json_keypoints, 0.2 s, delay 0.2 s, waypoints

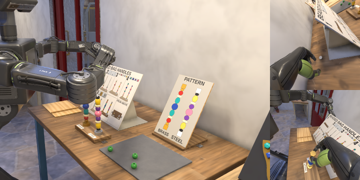R 330 36 222, -45 6 -89, 13 99 -1, 8, tips 16 31 124, 16 63 125, 6 45 63, -10 43 56, -22 42 51. L 447 518 137, -5 -6 -100, -75 66 -1, 20, tips 15 -23 124, 15 -72 125, 6 -43 74, -10 -40 67, -22 -39 60. Base. Camera 365 -1178 547, 15 95 -27, 99 -16 2
{"right": {"points": [384.3, 29.2, 328.7, 327.8, 22.3, 222.1, 331.5, 49.8, 222.0], "thumb": [16.3, 31.0, 124.2], "index": [16.2, 62.8, 124.8], "middle": [6.4, 44.8, 62.9], "ring": [-10.3, 43.1, 56.0], "little": [-22.1, 42.1, 51.1]}, "left": {"points": [452.5, 525.7, 256.2, 431.7, 531.1, 136.5, 461.6, 504.8, 136.8], "thumb": [15.2, -22.5, 124.3], "index": [15.5, -71.6, 125.1], "middle": [6.0, -43.2, 74.4], "ring": [-9.9, -40.1, 66.6], "little": [-21.6, -39.4, 59.7]}, "base": [0.0, 0.0, 0.000]}

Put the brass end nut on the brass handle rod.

{"right": {"points": [358.1, 28.1, 335.9, 324.9, 26.8, 220.1, 330.5, 45.9, 220.0], "thumb": [17.0, 44.0, 119.8], "index": [17.3, 51.4, 121.3], "middle": [6.4, 44.9, 62.9], "ring": [-10.6, 42.5, 55.5], "little": [-21.1, 40.4, 51.7]}, "left": {"points": [451.9, 525.6, 256.8, 431.4, 531.0, 137.1, 461.0, 505.2, 137.3], "thumb": [15.2, -23.6, 123.9], "index": [15.4, -71.5, 125.0], "middle": [5.7, -43.2, 74.1], "ring": [-9.8, -39.9, 65.9], "little": [-21.5, -39.5, 59.7]}}
